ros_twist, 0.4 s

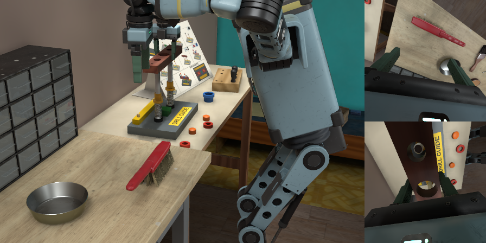R 428 -164 277, 0 0 -100, -98 20 0, 57. L 408 438 404, 0 0 -100, 0 100 0, 110. Base. Camera 181 1633 786, 9 -91 -40, -99 -10 0

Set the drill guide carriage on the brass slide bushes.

right_twist: {linear: {x: 0.002, y: -0.002, z: -0.035}, angular: {x: 0.02, y: 0.00, z: 0.00}}
right_gripper: {position: 0.047}
left_twist: {linear: {x: 0.000, y: 0.000, z: 0.000}, angular: {x: 0.00, y: 0.00, z: 0.00}}
left_gripper: {position: 0.110}
cmd_vel: {linear: {x: 0.000, y: 0.000}, angular: {z: 0.000}}
